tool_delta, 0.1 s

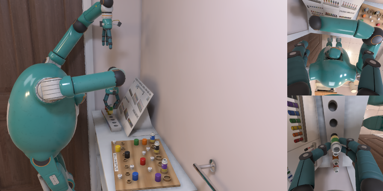R -201 617 1609, -6 100 -3, -94 -7 -34, 17, tips 0 -17 145, 12 16 147, -12 16 146. L -203 195 1502, 0 100 0, 33 0 -94, 126, tips 0 75 145, 12 -74 147, -12 -74 147. Base. Camera 723, 1 32 95, 100 -3 0

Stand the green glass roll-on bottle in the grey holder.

R498499518500499500485t500515494i500488496m500489496 L500501500 B500500500
